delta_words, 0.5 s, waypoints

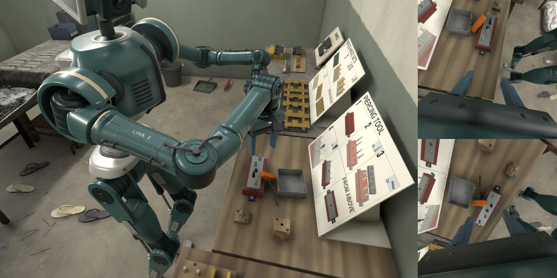R 136 540 632, 1 100 0, -91 1 -41, 64. L 155 578 899, -13 82 -56, -97 1 24, 62. Base. Camera 1548, -4 62 78, 100 6 0

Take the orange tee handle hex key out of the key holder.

R left 3 down 25 near 6 tipaway 5 ccw 27 tipright 8 close 30 L right 0
